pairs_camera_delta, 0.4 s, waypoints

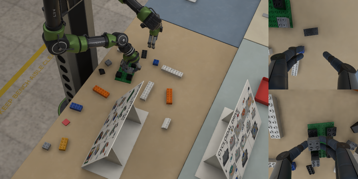R -22 -110 1879, -5 57 82, -96 -26 12, 25, tips 0 -20 144, 12 22 146, -12 22 146. L 115 -277 1945, -2 58 82, 35 -76 55, 52, tips 0 35 146, 12 -34 147, -12 -34 147. Base. Camera 1536, 2 -58 -82

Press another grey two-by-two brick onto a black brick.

R: position x=+1 y=+12 z=+16 rotation rx=-0.1 ry=-0.1 rz=+0.4 grip=-15 thumb thumb_x=+0 thumb_y=+28 thumb_z=-13 index index_x=+0 index_y=-27 index_z=-11 middle middle_x=+0 middle_y=-28 middle_z=-12 | L: position x=+0 y=+0 z=+0 rotation rx=+0.1 ry=+0.0 rz=+0.0 grip=+1 thumb thumb_x=+0 thumb_y=+0 thumb_z=+0 index index_x=+0 index_y=+1 index_z=+0 middle middle_x=+0 middle_y=+1 middle_z=+0 | base forward=+0 left=+0 turn_left=+0.0
